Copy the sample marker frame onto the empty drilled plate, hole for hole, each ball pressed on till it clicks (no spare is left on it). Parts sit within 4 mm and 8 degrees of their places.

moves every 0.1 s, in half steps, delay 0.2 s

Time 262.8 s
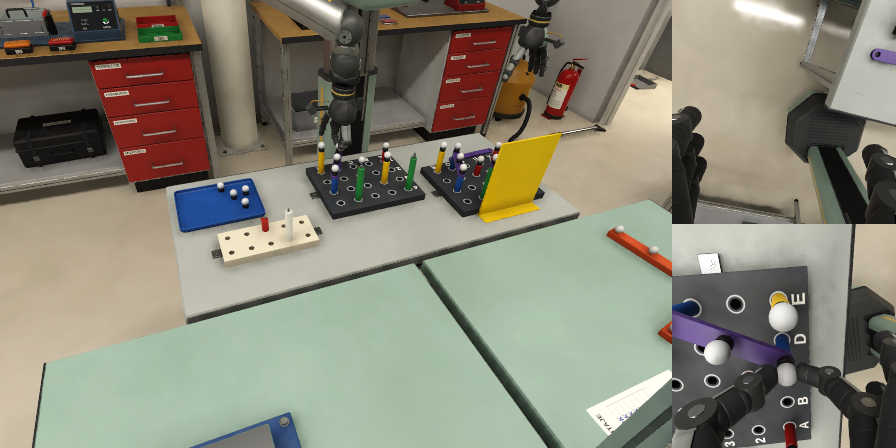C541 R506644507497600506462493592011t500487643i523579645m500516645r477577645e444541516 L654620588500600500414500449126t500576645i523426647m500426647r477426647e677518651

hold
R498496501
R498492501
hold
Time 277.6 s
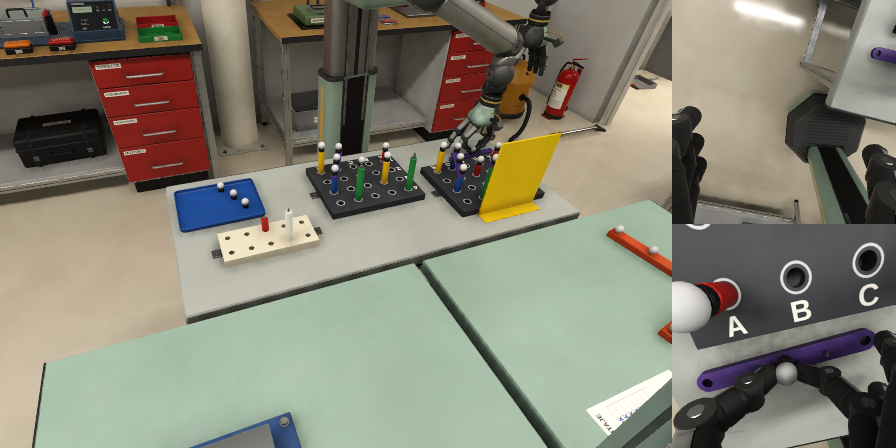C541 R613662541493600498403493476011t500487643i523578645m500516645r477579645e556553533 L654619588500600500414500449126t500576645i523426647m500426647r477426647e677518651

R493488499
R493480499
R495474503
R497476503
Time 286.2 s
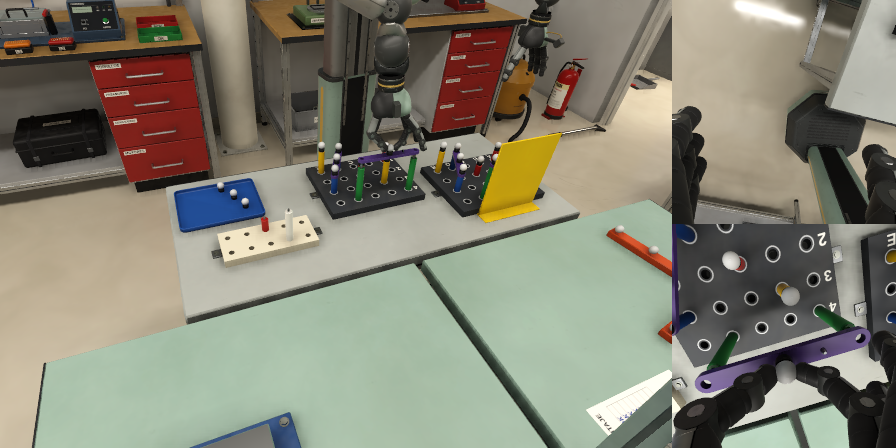C541 R537628479509600500598491519012t500486643i523577645m500515645r477578645e466530506 L654619588500600500414500449126t500576645i523426647m500426647r477426647e677518651

R498514501
R498508501
hold
hold
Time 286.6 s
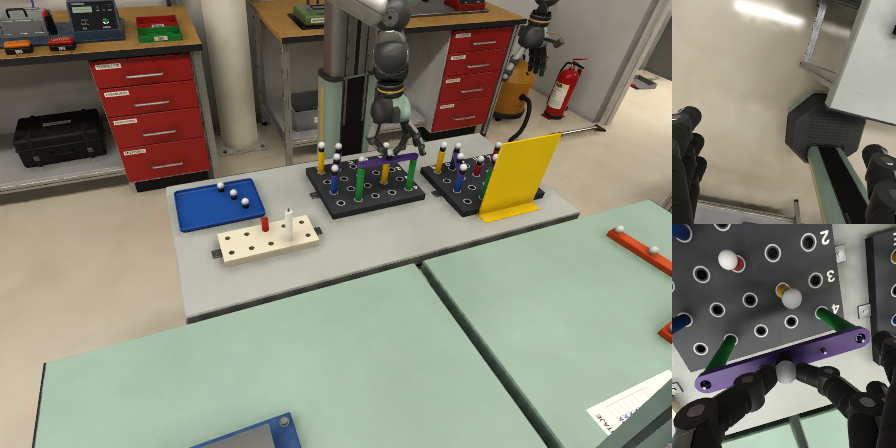C541 R537632480509600500598491519012t500486643i523577645m500515645r477578645e467532506 L654619588500600500414500449126t500576645i523426647m500426647r477426647e677518651

Rt500522489m500463478
R499498503t500508497m500486495
Rt500499500m500500501
hold
Rm500500499
Rt500500499m500500499
Rt500498500m500502499
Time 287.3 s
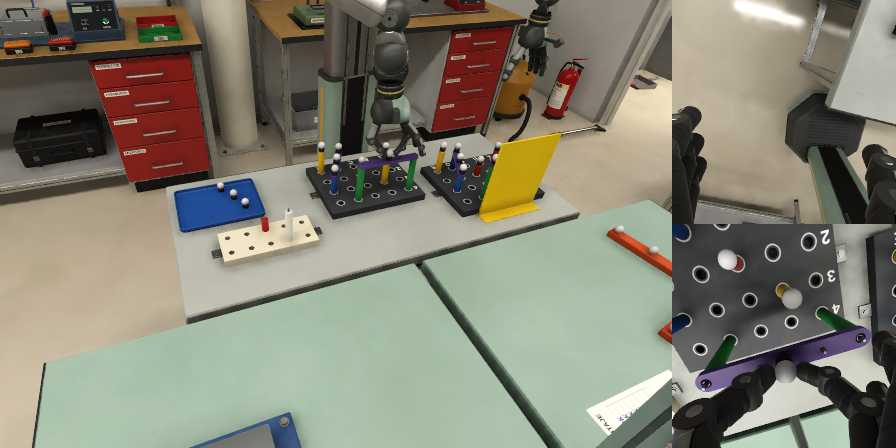C541 R537632480509600500598491519016t500484644i523577645m500518647r477578645e466532506 L654619588500600500414500449126t500576645i523426647m500426647r477426647e677518651

Rt500492501i500508496m500507500r500508496
R499496503t500488501i500514492m500509500r500514492
R499490503t500490501i500518490m500507500r500516491
R498478501i500516490m500503501r500515490
R494468501i500512491r500512491
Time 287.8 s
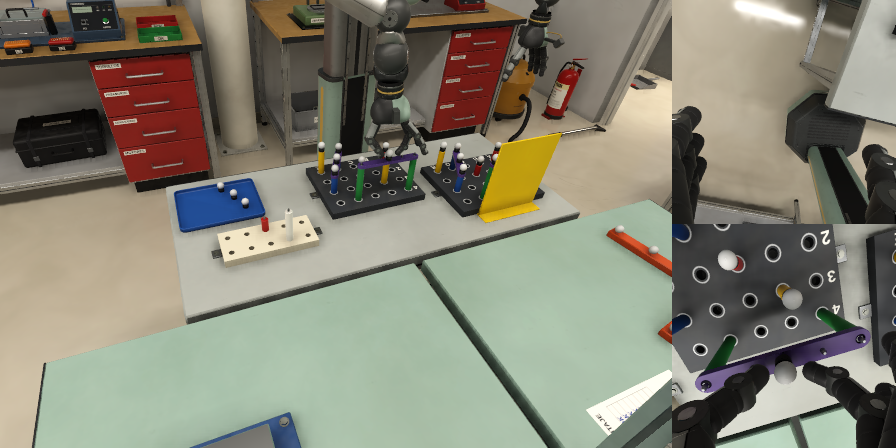C541 R537632480509600500598491519030t500477644i523586641m500524646r477587641e466532506 L654619588500600500414500449126t500576645i523426647m500426647r477426647e677518651

R476460500500502500500i500507494
R456460500i500505496r500505496
R427480499501502502500
R406502497501504502500e437500527
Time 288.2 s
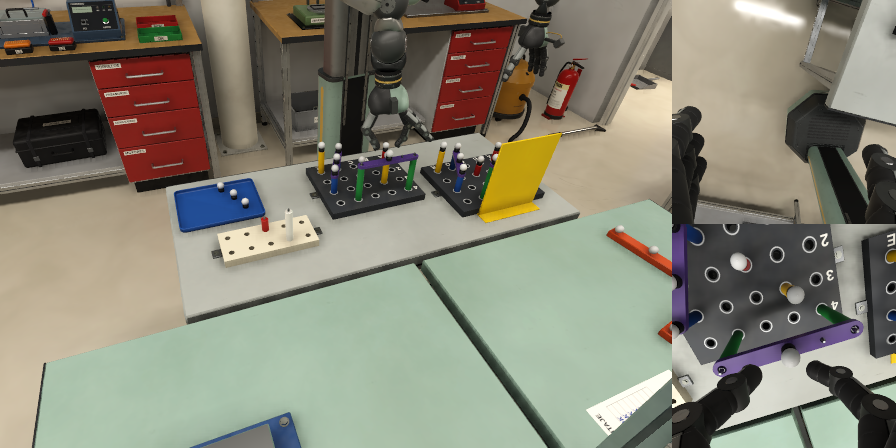C541 R533625479509600499598491518036t500473644i523600631m500526647r477600631e463529507 L654620588500600500414500449126t500576645i523426647m500426647r477426647e677518651

R397520497501504502500
R396526495500504500500
R399532496501504502500r500500499
R402532497499504503500
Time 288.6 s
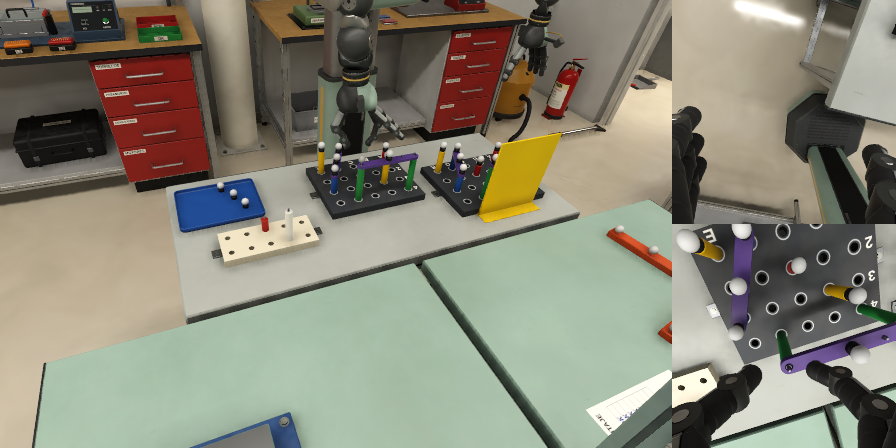C541 R511627479509600500598491515036t500473644i523603629m500526647r477602630e445531515 L654619588500600500414500449126t500576645i523426647m500426647r477426647e677518651

R403534496499504503500r500501499
R402534497501504502500r500504496
R402532497500504500500r500504496
R402532499498504501500
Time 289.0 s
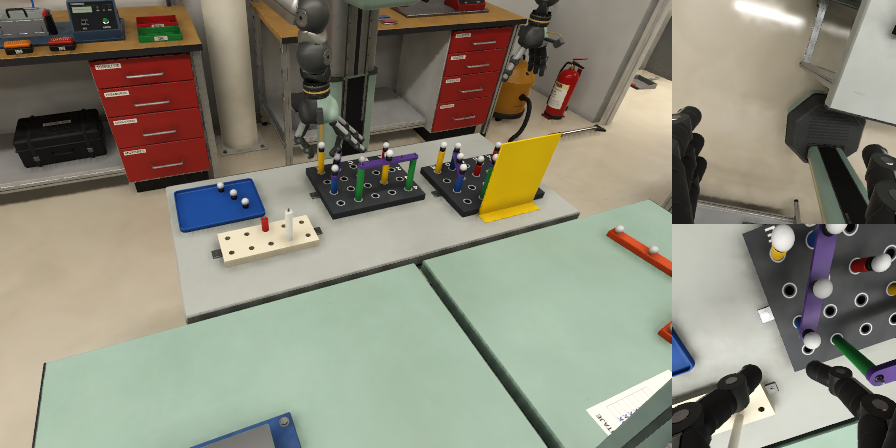C541 R492634478508600500599492513036t500472644i523603629m500526647r477600632e436534522 L654619588500600500414500449126t500576645i523426647m500426647r477426647e677518651

R402534499499504503500r500504497
R402534497501504502500
R402534497501504502500r500503497
R406532497499504503500r500501499
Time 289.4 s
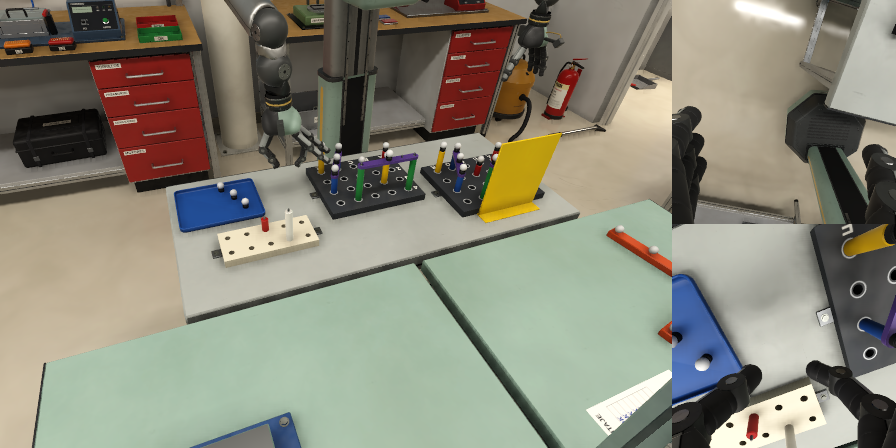C541 R471641477508600500599492510036t500472644i523603629m500526647r477601630e427537530 L654619588500600500414500449126t500576645i523426647m500426647r477426647e677518651

R404534498499504503500
R407536499500504500500
R418534498500504500500
R436528499499504503500
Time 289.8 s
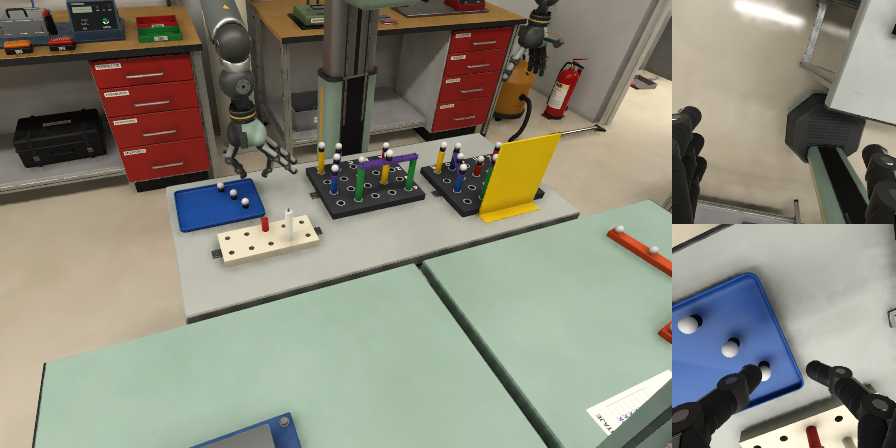C541 R450649476507600500600493507036t500472644i523603629m500526647r477603629e423539535 L654619588500600500414500449126t500576645i523426647m500426647r477426647e677518651

R459522501499504503500
R479516503
R492508502
hold
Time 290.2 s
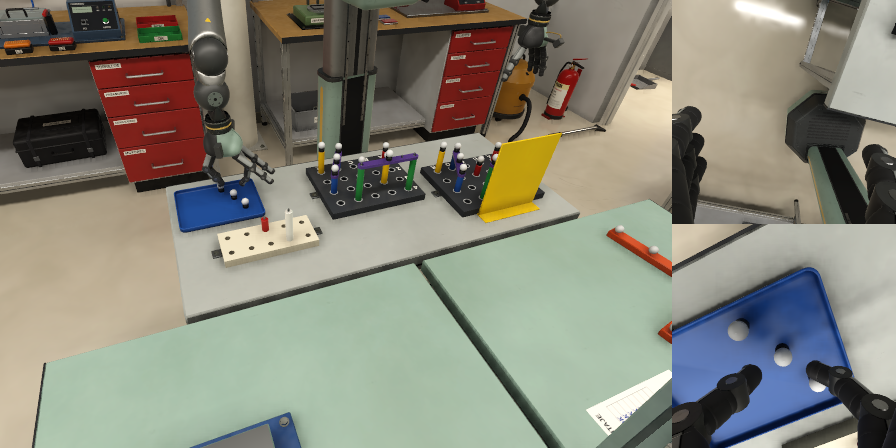C541 R438656476507600501600493504036t500472644i523603629m500526647r477603629e422540536 L654619588500600500414500449126t500576645i523426647m500426647r477426647e677518651

hold
hold
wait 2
R503496503
hold
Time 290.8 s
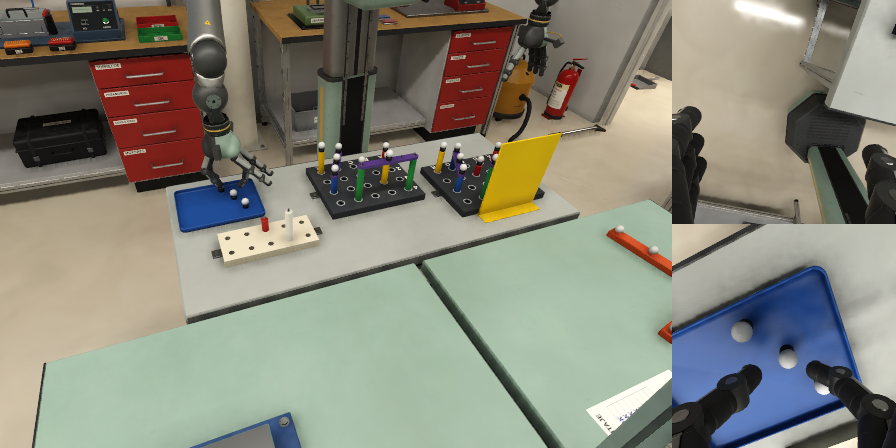C541 R437657476506600500600494504036t500472644i523603629m500526647r477603629e423540535 L654619588500600500414500449126t500576645i523426647m500426647r477426647e677518651

hold
hold
R505518502t500502501m500496500
R507534501t500504501m500494500
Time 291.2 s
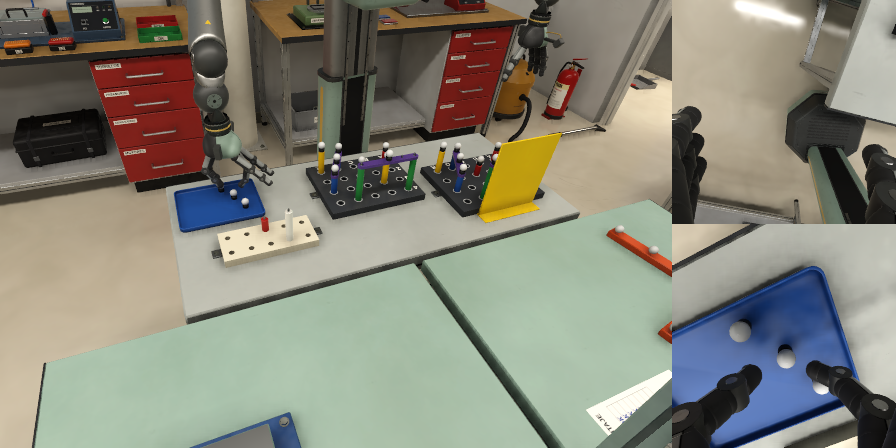C541 R437657476506600500600494504036t500472644i523603629m500526647r477603629e423540535 L654619588500600500414500449126t500576645i523426647m500426647r477426647e677518651

R507530501
R503514501t500505500m500494500
Rt500506500m500494500
Rt500506500m500494500
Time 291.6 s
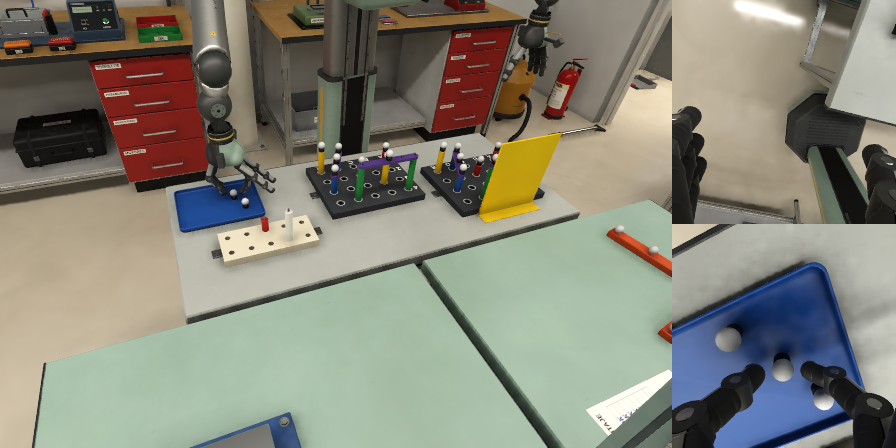C541 R439662475506600501600494504028t500475645i523603629m500521647r477603629e425542532 L654619587500600500414500449126t500576645i523426647m500426647r477426647e677518651

Rt500505500m500494500
Rt500506500m500494500
Rt500501499m500498499
Rt500504498i500499501m500493497r500497502
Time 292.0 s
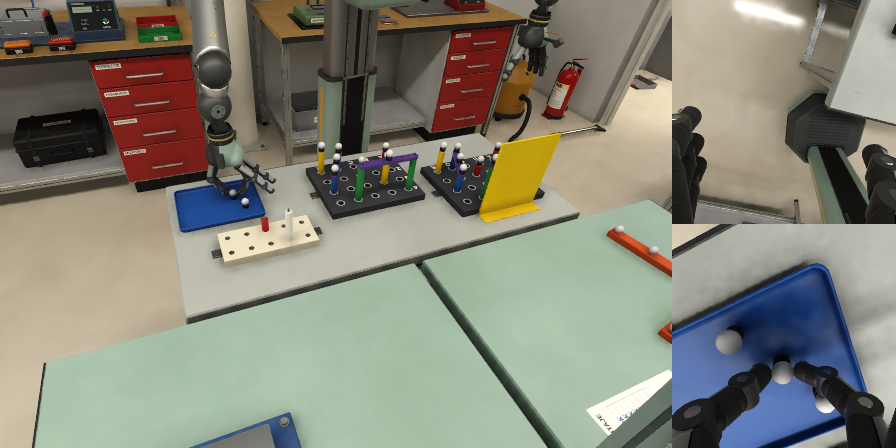C541 R438663475506600500600494504017t500481645i523603629m500515647r477603629e425542532 L654619588500600500414500449126t500576645i523426647m500426647r477426647e677518651

Rt500505498i500495504m500490496r500494505
Ri500493506m500491496r500494505
Rt500506498i500493506r500494505
Ri500494505r500494505
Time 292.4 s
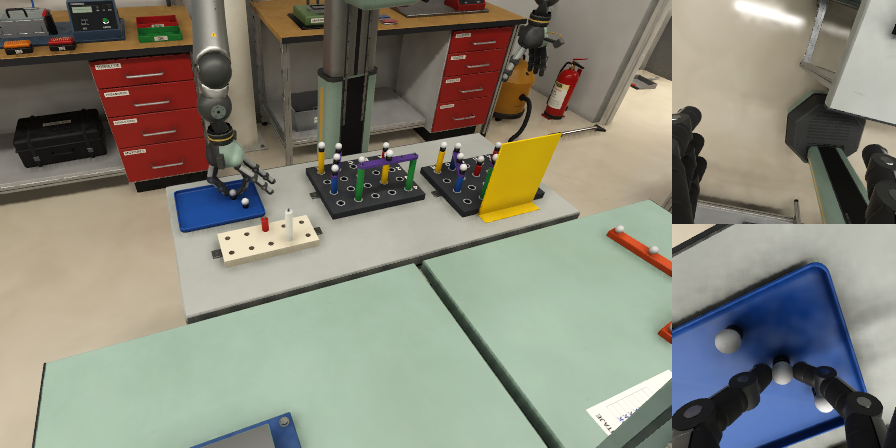C541 R438663475506600500600494504015t500481645i523600632m500514647r477599632e425542532 L654619588500600500414500449126t500576645i523426647m500426647r477426647e677518651

Ri500495504m500492497r500493505
Rr500493504
R501496502500502500500r500494504
R503482503500504500500i500499501r500493504
